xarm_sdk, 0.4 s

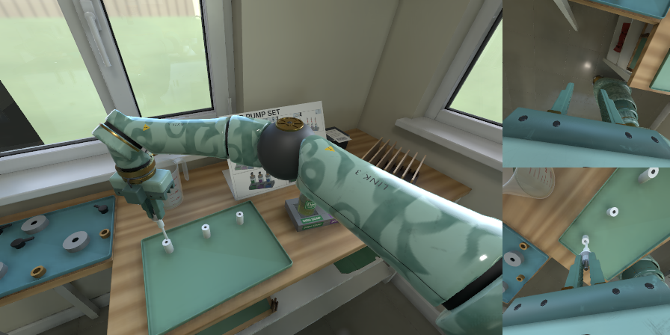R 564 38 164, 1 0 -100, -52 -85 -1, 12. L 401 403 226, 0 0 -100, -1 -100 0, 46. Base. Head -24 37. Camera 168 -35 552, 73 -33 -60, -41 -91 0
right.set_servo_cartesian([564.4, 38.4, 163.9, -179.6, -0.2, -31.4])
right.set_gripper_position(95)
left.set_servo_cartesian([401.3, 403.5, 226.5, -179.7, -0.3, -0.3])
left.set_gripper_position(354)
base.move(0.0, 0.0, 0.0)
head.move(-24.1, 37.1)

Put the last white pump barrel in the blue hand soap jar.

right.set_servo_cartesian([541.7, -43.7, 208.4, -179.8, -0.1, -31.4])
right.set_gripper_position(4)
left.set_servo_cartesian([401.3, 403.2, 226.5, -179.7, -0.3, -0.3])
base.move(-0.2, -0.2, 0.0)
head.move(-24.0, 37.1)
